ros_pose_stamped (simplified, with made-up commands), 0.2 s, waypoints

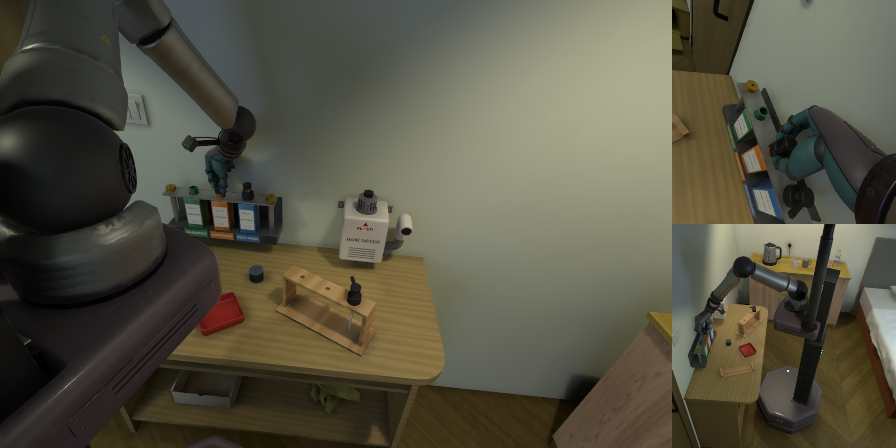R 558 232 217, 2 3 -100, 51 86 4, 22, tips 14 27 124, 24 64 125, 6 65 125, -10 43 56, -22 42 51. Base. Camera -127 -327 676, 79 25 -55, 35 -93 8
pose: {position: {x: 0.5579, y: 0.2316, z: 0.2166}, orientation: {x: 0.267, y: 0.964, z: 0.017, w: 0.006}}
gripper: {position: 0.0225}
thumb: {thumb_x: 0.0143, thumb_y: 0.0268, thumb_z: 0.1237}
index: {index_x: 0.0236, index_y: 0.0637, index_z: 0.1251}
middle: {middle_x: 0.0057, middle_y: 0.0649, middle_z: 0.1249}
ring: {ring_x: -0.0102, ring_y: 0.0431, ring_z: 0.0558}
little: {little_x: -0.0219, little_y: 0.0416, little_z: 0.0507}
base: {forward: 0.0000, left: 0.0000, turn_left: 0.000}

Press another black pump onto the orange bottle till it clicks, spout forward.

pose: {position: {x: 0.5574, y: 0.2313, z: 0.2156}, orientation: {x: 0.267, y: 0.963, z: 0.017, w: 0.006}}
gripper: {position: 0.0079}
thumb: {thumb_x: 0.0162, thumb_y: 0.0532, thumb_z: 0.1140}
index: {index_x: 0.0217, index_y: 0.0511, index_z: 0.1208}
middle: {middle_x: 0.0055, middle_y: 0.0523, middle_z: 0.1197}
ring: {ring_x: -0.0103, ring_y: 0.0434, ring_z: 0.0557}
little: {little_x: -0.0214, little_y: 0.0414, little_z: 0.0510}
base: {forward: 0.0001, left: 0.0001, turn_left: 0.000}
